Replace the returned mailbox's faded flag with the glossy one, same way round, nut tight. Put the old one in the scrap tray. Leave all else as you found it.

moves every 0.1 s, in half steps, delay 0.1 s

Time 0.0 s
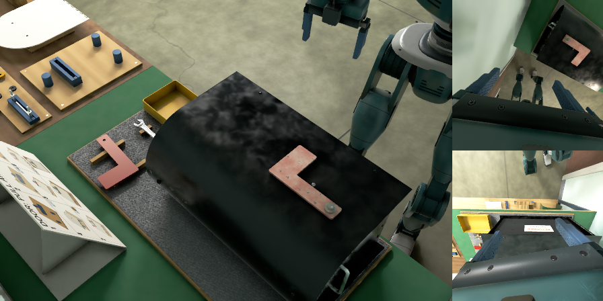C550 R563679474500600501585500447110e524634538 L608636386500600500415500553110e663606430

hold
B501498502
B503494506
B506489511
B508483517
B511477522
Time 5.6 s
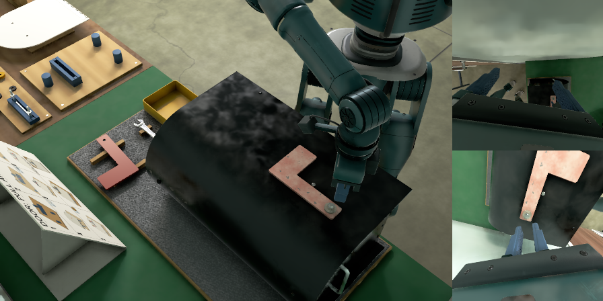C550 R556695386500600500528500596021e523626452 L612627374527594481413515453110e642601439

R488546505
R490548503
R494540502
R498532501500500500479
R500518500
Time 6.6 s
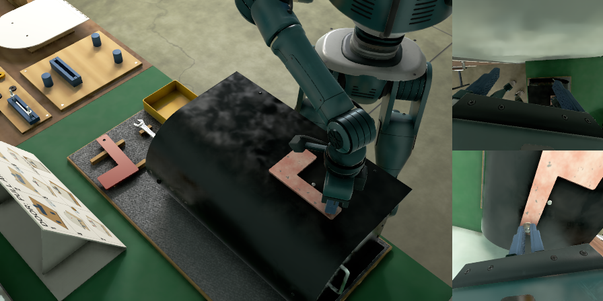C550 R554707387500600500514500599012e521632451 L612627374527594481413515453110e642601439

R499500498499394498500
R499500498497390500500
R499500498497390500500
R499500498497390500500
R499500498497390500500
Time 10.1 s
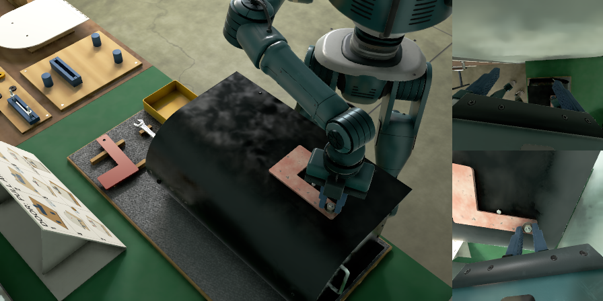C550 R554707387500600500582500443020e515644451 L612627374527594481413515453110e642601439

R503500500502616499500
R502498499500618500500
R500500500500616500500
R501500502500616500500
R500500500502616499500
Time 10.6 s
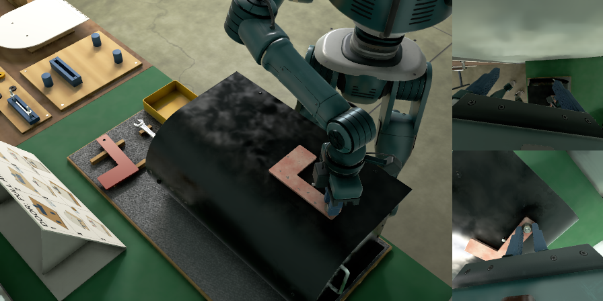C550 R555707387500600500487500401020e516642451 L612627374527594481413515453110e642601439

R500500500502616499500
R500500500500616500500e506482500
R500500500500616500500
R500498500500616500500
R500498500502616499500
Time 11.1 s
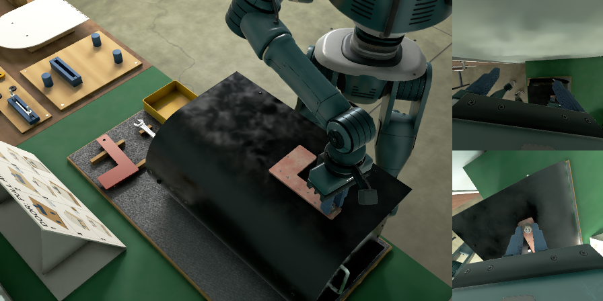C550 R554707387500600500406500465020e517638451 L612627374527594481413515453110e642601439

R500500500502616499500
R500502500503618500500
R503500500501618502500
R500500500500616500500
R500500500500616500500e508482501
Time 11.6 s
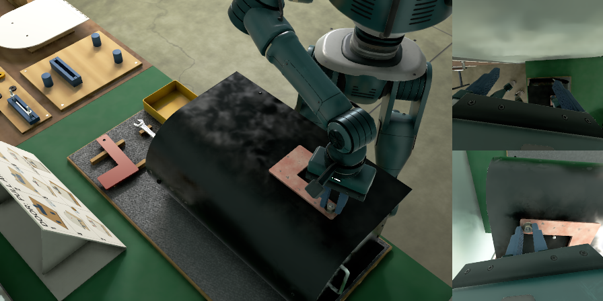C550 R555707387500600500426500567020e518636451 L612627374527594481413515453110e642601439

R500500500502616499500
R502498499502616499500
R500500500502616499500
R500500500501618502500
R501500502501608502480
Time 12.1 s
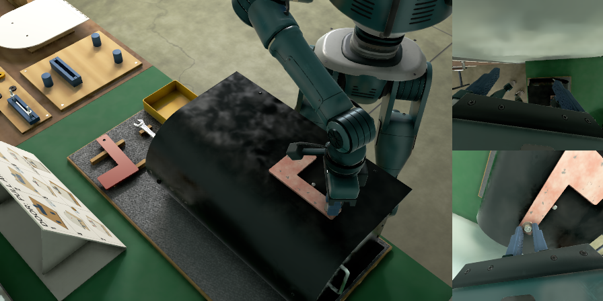C550 R554707387500600500526500597020e521632451 L612627374527594481413515453110e642601439

R501500502500568500500
hold
hold
R498500501502492499500
R498500501500452500500
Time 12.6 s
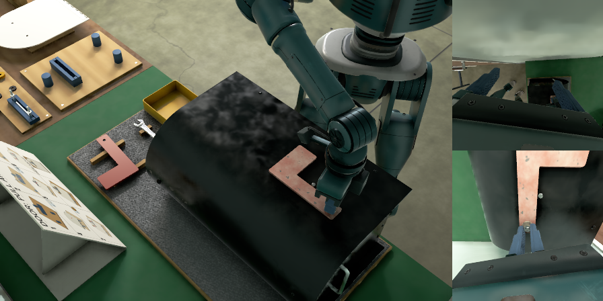C550 R555707387500600500552500586012e521631451 L612627374527594481413515453110e642601439

R498500501500408500500
R498500501500386500500e494510500
R497500500498382501500
R499500498498384501500
R499500498497384500500
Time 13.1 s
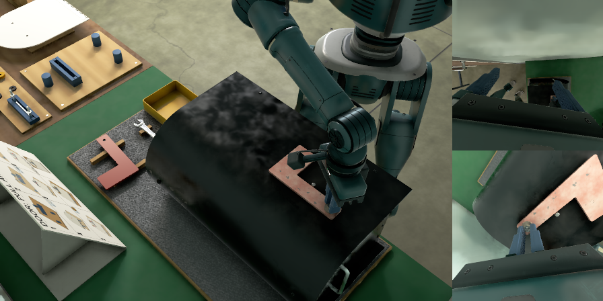C550 R555707387500600501458499591012e519634451 L612627374527594481413515453110e642601439

R497500497497382500500
R497500497497382500500
R499500496497384500500
R499500496497384500500
R500500494497382500500
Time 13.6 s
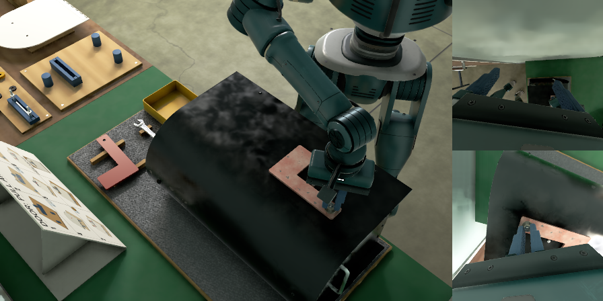C550 R554707388500600501401499515012e518637451 L612627374527594481413515453110e642601439

R500500494497384500500
R500500494497384497500e496506501
R502500496497384497500
R503500495499384498500
R505500496499382498500
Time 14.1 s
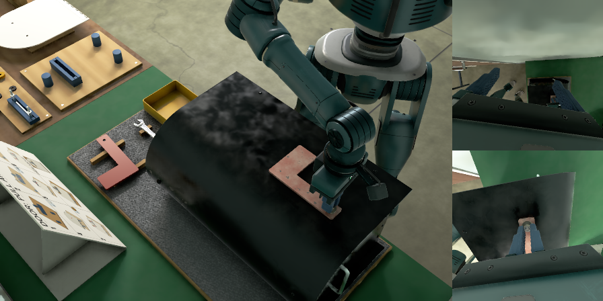C550 R554707387499600501450500413012e516641451 L612627374527594481413515453110e642601439

R505500496497382497500
R504500499499382498500 L502500499
R504500499499382498500
R504500499499384498500
R504500499499382498500
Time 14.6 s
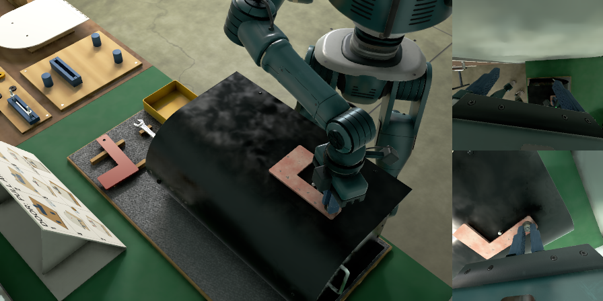C550 R554707387499600500554501416012e515644451 L612627374527594481413515453110e642601439

R504500502499382498500e497504500
R504500502499382498500
R503500503500392500500
R503500503500432500500
R500500503502474499500
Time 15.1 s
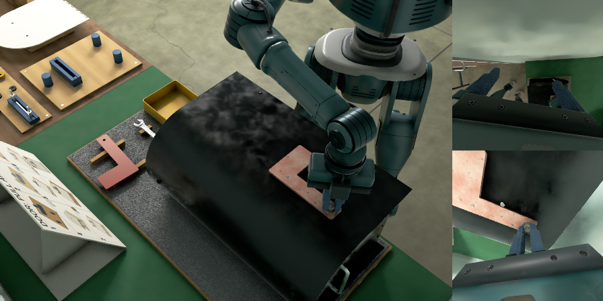C550 R555707387500600500600500491012e515645451 L612627374527594481413515453110e642601439

hold
hold
R500500503502502499510
R500500503500502500508
hold
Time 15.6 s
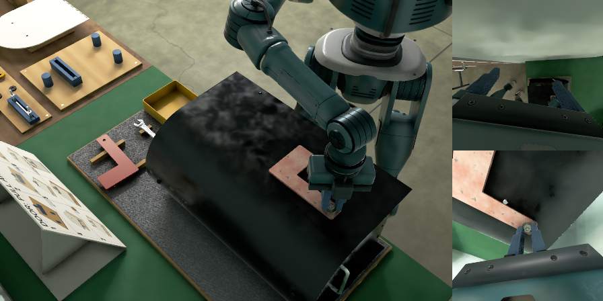C550 R554707387500600500600500496022e515645451 L612627374527594481413515453110e642601439

hold
R500500500502508499500
R500500500502548499500
R502500499500592500500
R502500499500612500500e504488499
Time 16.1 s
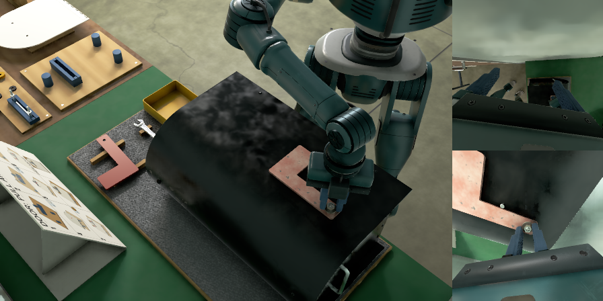C550 R554707387500600500592500462020e515645451 L612627374527594481413515453110e642601439

R502500499502614499500
R500500497502616499500
R502500499500616500500
R500498500500616500500
R500500500500618500500
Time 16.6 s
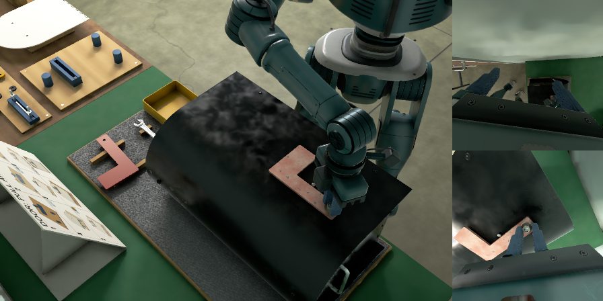C550 R555707387500600500510500400020e516643451 L612627374527594481413515453110e642601439

R500500500502618499500e504484502
R500500500502616499500
R500498500500616500500
R500500500501616502500
R500500500502616499500
